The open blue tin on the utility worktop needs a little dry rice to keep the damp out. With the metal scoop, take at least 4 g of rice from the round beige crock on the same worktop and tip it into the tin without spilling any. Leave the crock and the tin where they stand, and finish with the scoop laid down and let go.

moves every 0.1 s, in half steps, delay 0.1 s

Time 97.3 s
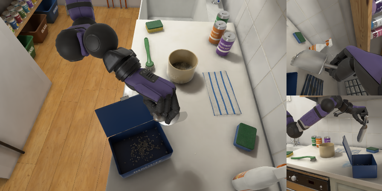C558 R514600297516584448592469477010t515534622i523559622m507558623r492529564l483531557e447602382

R565486525502490518500
R545488517500494513500
R524494509
hold
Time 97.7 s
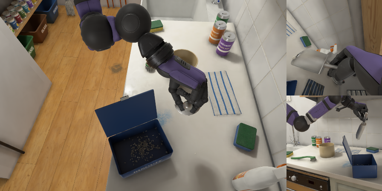C558 R527597302508586449597482483010t516534622i523559622m507558623r492529564l483531557e458595378

hold
hold
B499500500
B494500500
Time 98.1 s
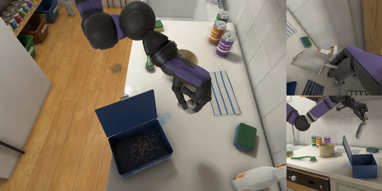C558 R528597302507586449597482483010t516534622i523559622m507558623r492529564l483531557e458595378

B484500500
B472500500
B460500500
R501500502501500502500 B450499500
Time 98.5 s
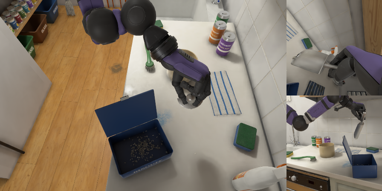C558 R529597308507586449597482483010t516534622i523559622m507558623r492529564l483531557e459595384

B442499500
B436500500
B432500500
B431499500
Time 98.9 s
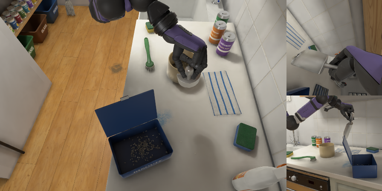C558 R531597331507586450597483483010t516534622i523559622m507558623r492529564l483531557e461595406

B433499501
B438499501
B444500500
B452500500
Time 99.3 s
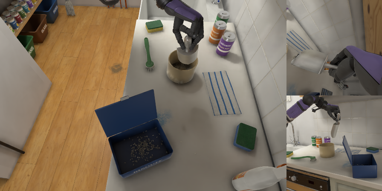C558 R534597359507586450597483483010t516534622i523559622m507558623r492529564l483531557e464595434

B461500500
B473499500
B486500500
hold
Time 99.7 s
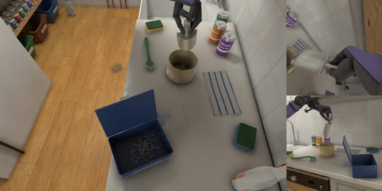C558 R535597376507586450597483483010t516534622i523559622m507558623r492529564l483531557e465595451

hold
hold
hold
hold
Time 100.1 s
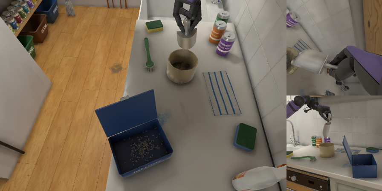C558 R535597377507586450597483483010t516534622i523559622m507558623r492529564l483531557e466595452

R502514506494500502500
R504526513489500504500t503521492i499492498
R504536520487500506500
R504528513489500506500
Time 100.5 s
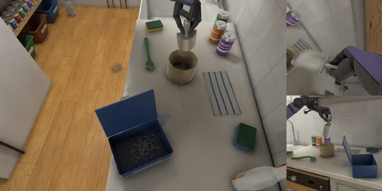C558 R536600378505584446597484484010t516534622i523559622m507558623r492529564l483531557e466598456

R502518508492498502500
hold
hold
R500498500
